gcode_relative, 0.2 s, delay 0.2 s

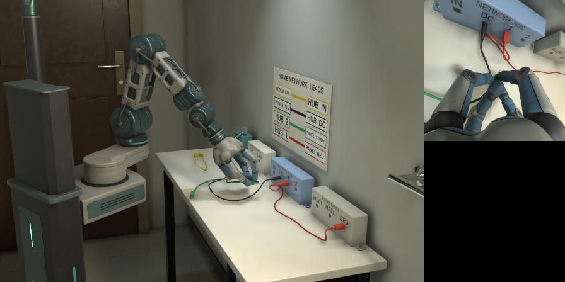R 360 -366 64, 27 -51 -81, -89 -46 0, 10, tips 0 -16 157, 23 0 157, 0 14 157, 12 0 137. Base. Camera -942 -1349 666, 72 63 -28, 66 -75 0

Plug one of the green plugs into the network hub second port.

G91 G1 X-5.0 Y-19.5 Z-0.5 A-1.1 B-0.7 C7.7 S0.0
